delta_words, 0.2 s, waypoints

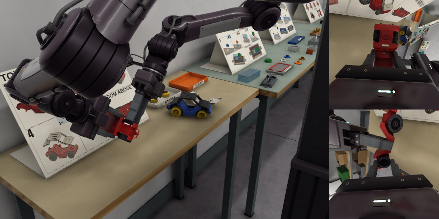R -89 394 743, -39 77 -51, 20 61 77, 36. L -144 420 753, 47 64 60, 40 -76 51, 49. Base. Camera 536, -1 45 90, 100 2 0

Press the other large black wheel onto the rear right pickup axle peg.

R left 6 down 10 near 6 close 16 L right 4 up 6 away 4 ccw 1 tipright 1 close 17 B500500500
